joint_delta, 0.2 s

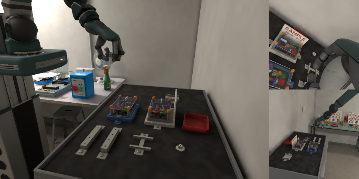R joints 16 5 132 5 0, 499 -108 205, 2 0 -100, 96 -28 2, 6, tips 17 32 106, 18 62 108, 6 44 74. Torso joints 788. Base. Camera 711 -655 315, -21 92 -33, 97 23 1

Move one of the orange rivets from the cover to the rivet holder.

R515572516401496499t500500500i500500500m500500500 B500500500
